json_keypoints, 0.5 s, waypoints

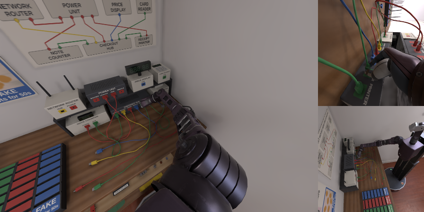R 556 -453 47, 67 -21 -71, 28 96 -1, 2, tips 14 30 104, 13 52 106, 6 38 53, -8 36 47, -18 35 43. Base. Head -52 45. Camera 99 -66 623, 44 -56 -71, -79 -61 0
{"arm": {"points": [474.9, -428.3, 131.9, 552.7, -463.6, 46.9, 558.9, -442.3, 46.6], "thumb": [14.3, 29.9, 103.9], "index": [13.1, 51.7, 105.8], "middle": [5.7, 37.7, 52.9], "ring": [-8.5, 36.3, 47.2], "little": [-18.3, 35.4, 42.9]}, "base": [0.0, 0.0, 0.000], "head": [-0.908, 0.784]}

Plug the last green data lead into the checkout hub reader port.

{"arm": {"points": [482.2, -434.1, 131.2, 560.3, -469.0, 46.5, 566.0, -449.9, 46.2], "thumb": [16.6, 60.6, 87.6], "index": [20.2, 18.0, 86.7], "middle": [5.7, 37.7, 53.1], "ring": [-8.5, 36.2, 46.8], "little": [-17.9, 35.0, 42.8]}, "base": [0.2, 0.0, 0.000], "head": [-0.906, 0.784]}
